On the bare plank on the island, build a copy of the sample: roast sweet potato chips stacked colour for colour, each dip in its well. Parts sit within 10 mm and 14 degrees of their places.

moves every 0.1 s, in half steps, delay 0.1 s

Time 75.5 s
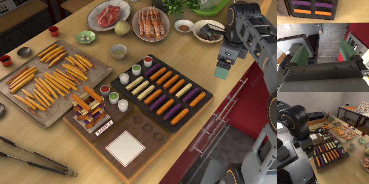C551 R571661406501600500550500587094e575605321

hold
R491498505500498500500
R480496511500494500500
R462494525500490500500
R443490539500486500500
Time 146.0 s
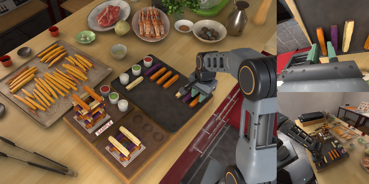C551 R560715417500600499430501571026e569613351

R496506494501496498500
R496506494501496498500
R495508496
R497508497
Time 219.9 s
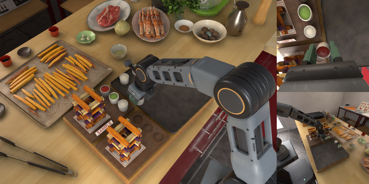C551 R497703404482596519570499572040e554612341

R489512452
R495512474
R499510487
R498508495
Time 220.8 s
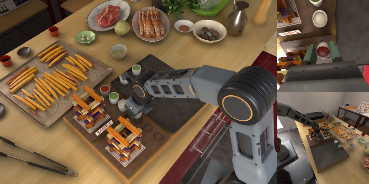C551 R495706394481597518569500572040e555610336

R500502500
R504518502
R506534500
R506540500498502499500
R504538500
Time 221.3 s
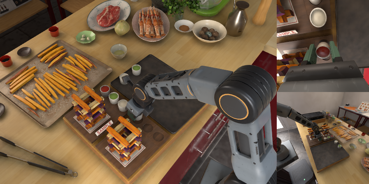C551 R496711394482597518570500572040e554611337

R502528501
R500516500500500500512
R500506500
R500504500
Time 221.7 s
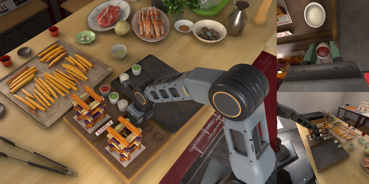C551 R496716395482597518570500571040e551613340

hold
hold
hold
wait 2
R500484500
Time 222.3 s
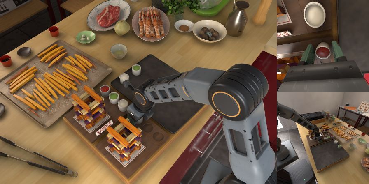C551 R496717395482597518570500571052e551613340

R499466502
R500450515
R501446535499500497506
R501462567
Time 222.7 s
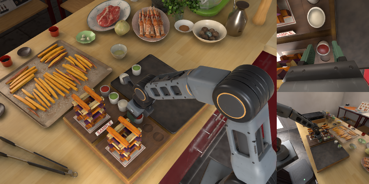C551 R496710396482597518570500571052e553611338

R501480593499498497500
R501496604497498497500
R500504606496500498500
R500508606498500499500
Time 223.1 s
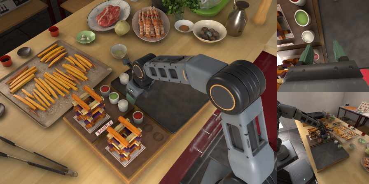C551 R496705414484597516569500572058e550616347

R500508606499500497500
R500510606499500497500
R500510606499500497500
R501512600499500497500
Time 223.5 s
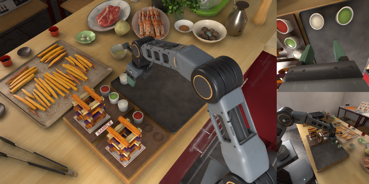C551 R496706437486598514569500572058e546627362

R501514587
R500514563500500500500
R499512540500500500500
R497512523
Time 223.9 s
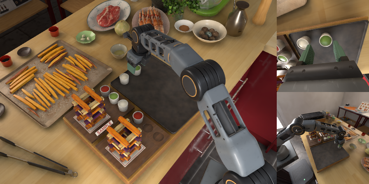C551 R497709455487598512569500572058e542643375

R498510510
R501506503
hold
R500500500
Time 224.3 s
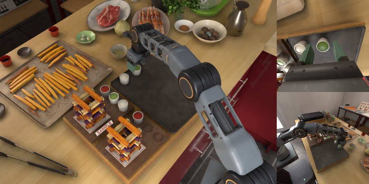C551 R497711458487598512569500572058e542648378

hold
hold
R497504501498500499500
R497508501
R498510499
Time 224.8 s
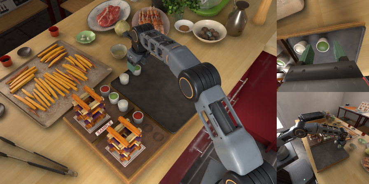C551 R497711458487598512569500572058e542649378

R500508500
R500508500
R500510500
R500510500
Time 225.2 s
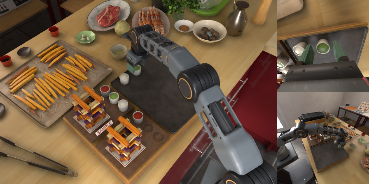C551 R496713458487599512569500572058e541649379

R500510500
R500510500
R500510500
R500510500
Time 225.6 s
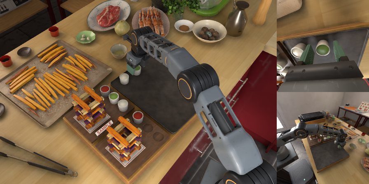C551 R496716458488599512569500572058e541650379

R500508500500500500478
R500506500
R500504500
hold
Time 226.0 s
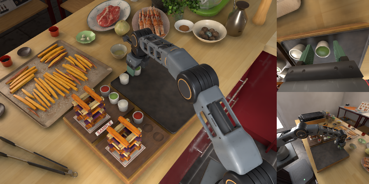C551 R496717458487599512569500572058e541651379

hold
hold
hold
hold
R500500500501500498495
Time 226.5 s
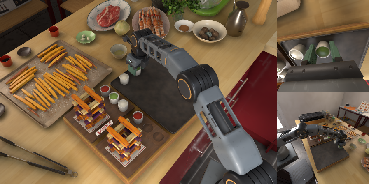C551 R496718458487599512569500572040e541651379

hold
hold
R501482498
R500464494
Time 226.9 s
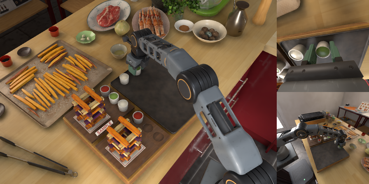C551 R496717458488599512569500572040e541651379

R505450467
R508448438
R510458411
R512476397
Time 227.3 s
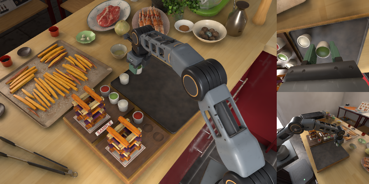C551 R498707449488598513570499572040e543640373

R513488393498502499500
R513490389
R513492389
R512494391
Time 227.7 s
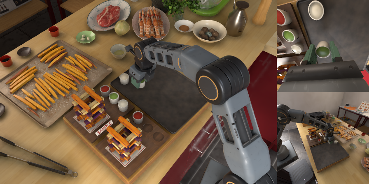C551 R500705426488598513570499571040e548622357

R514494391
R514494391
R512496391
R512500397
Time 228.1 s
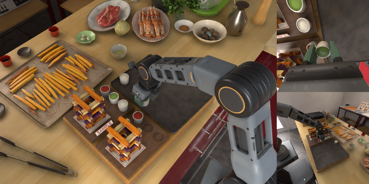C551 R503703402488598513570499571040e555612341

R509506419
R506510442
R504512465
R501510481
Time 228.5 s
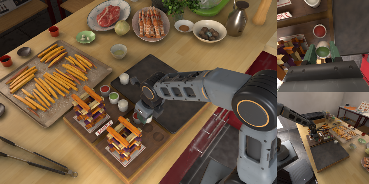C551 R505705386488599512570499571040e560608331

R500508494
R500506500
R500504500
hold
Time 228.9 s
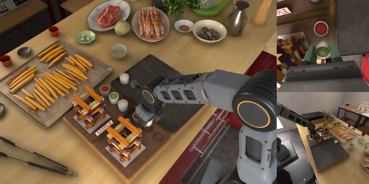C551 R505706385488599512570500572040e561608330

hold
hold
R504516502
R506534502
R504542502
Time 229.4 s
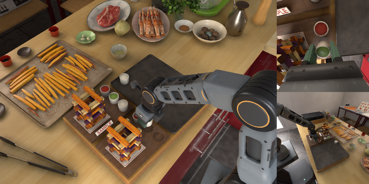C551 R505708385488599512570500572040e560608331

R503538499
R503526499
R500516500500500500512
R500508500
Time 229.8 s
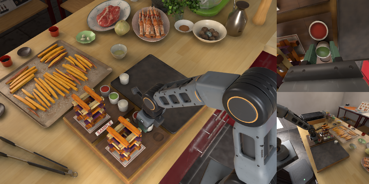C551 R506716385488599512570500572040e557610334

hold
hold
hold
R500500500
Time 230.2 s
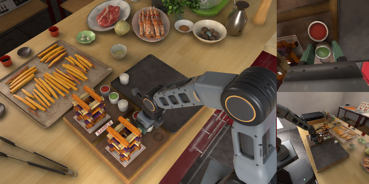C551 R506717385488599512570500572052e556610335

hold
hold
R500482500
R499464502
R495450513
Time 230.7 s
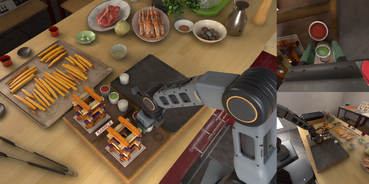C551 R506714385488599512570500572052e557610334

R490446530497500497506
R478460560495500496500
R467480586495498496500
R465496598494498493500
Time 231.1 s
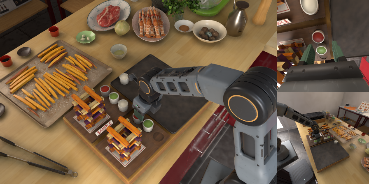C551 R503705394490599510570500572055e557610335

R464504600494500493500
R464508600495500496500
R464510600495500496500
R464510600496500494500
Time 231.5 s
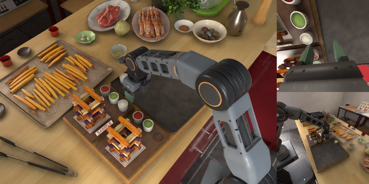C551 R495706416495600505569500572058e547619351

R464510600496500494500
R465512592497500497500
R471514583497500497500
R477516562
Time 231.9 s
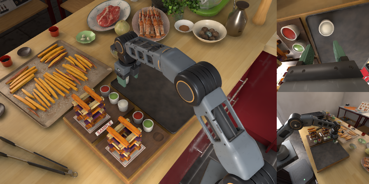C551 R487708436499600501570500572058e537637367

R484516539499500497500
R492510520
R496510509
R498506504
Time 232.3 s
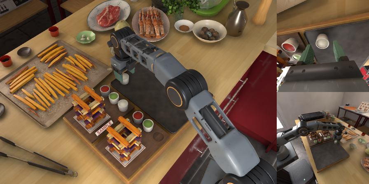C551 R484711444501600500570500572058e533653375

hold
hold
hold
R497500501503500503500
R494504504509500510500
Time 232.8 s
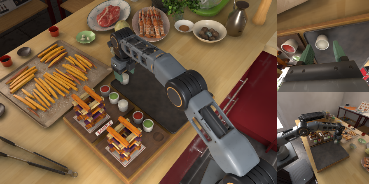C551 R484711444500600500570500572058e533653375

R494508504510500513500
R497508503508500507500
R499510502503500503500
R500512500
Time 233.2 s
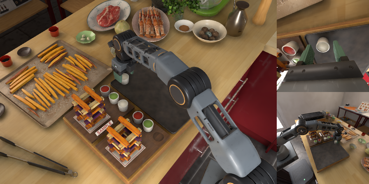C551 R483713445494600506570500572058e534649374

R500512500
R500510500
R500510500
R500510500
